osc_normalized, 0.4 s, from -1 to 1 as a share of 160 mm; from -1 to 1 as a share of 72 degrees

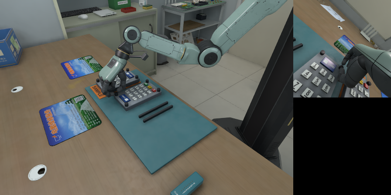R 748 52 38, 1 -1 -100, 82 58 0, 4, tips 22 40 129, 24 74 131, 8 52 90, -13 49 80. Base. Camera 656 705 522, -6 -78 -62, -100 9 -2

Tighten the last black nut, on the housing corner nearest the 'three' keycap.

[0.004, 0.010, 0.003, -0.002, 0.002, 0.430, 0.92, 0.000, 0.000, 0.000, 0.000, 0.000, 0.000, 0.000, 0.000, 0.000, 0.000, 0.000, 0.000, 0.000, 0.000, 0.000]
